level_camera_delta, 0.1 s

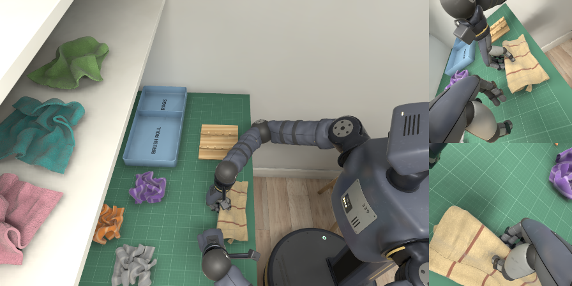R 42 1034 524, 48 88 -2, -87 48 4, 12, tips 15 36 122, 20 62 124, 4 63 124, -12 61 122, -27 63 109. L 8 961 343, 0 100 0, 13 0 -99, 34, tips 15 -22 124, 24 -71 126, 6 -71 126, -10 -40 66, -21 -39 60. Base. Camera 1840, 0 78 63, 100 0 0

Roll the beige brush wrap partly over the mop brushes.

R499498501499500493488t500503499i500497499m500500500r500499500l500499500 L500500500500500500501t500500500i500500500m500500500r500500500l501500500
